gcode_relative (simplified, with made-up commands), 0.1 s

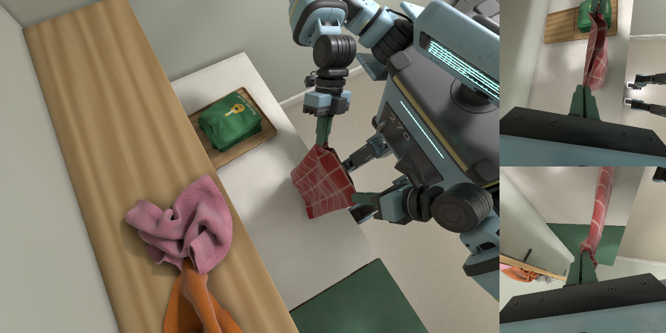R 373 -84 404, 30 63 -72, -92 0 -39, 2. L 368 82 402, 35 -47 -81, -92 0 -39, 2. Base. Camera 670 116 1044, -15 -31 -94, -91 42 0

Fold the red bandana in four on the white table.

T1 G91 G1 X-0.3 Y-0.1 Z0.0 A0.0 B0.0 C0.0 S0.0
T2 G91 G1 X0.0 Y0.0 Z0.0 A0.0 B0.0 C0.0 S0.0
